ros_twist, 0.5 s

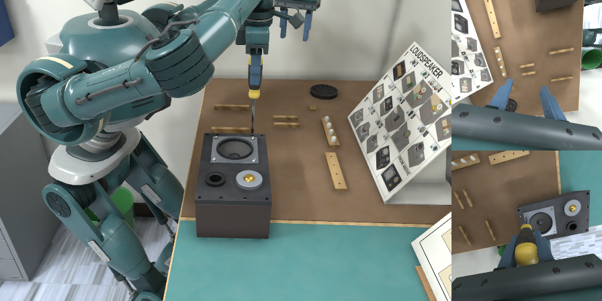R 359 58 289, 0 1 -100, 34 -94 -1, 29. L 386 313 310, 1 -1 -100, -100 6 -1, 52. Base. Camera 610 -732 656, -31 76 -57, 93 38 0

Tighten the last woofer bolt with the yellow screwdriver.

right_twist: {linear: {x: 0.003, y: 0.005, z: -0.001}, angular: {x: 0.00, y: 0.00, z: 0.11}}
right_gripper: {position: 0.000}
left_twist: {linear: {x: 0.000, y: 0.000, z: 0.000}, angular: {x: 0.00, y: 0.00, z: 0.00}}
left_gripper: {position: 0.052}
cmd_vel: {linear: {x: 0.000, y: 0.000}, angular: {z: 0.000}}
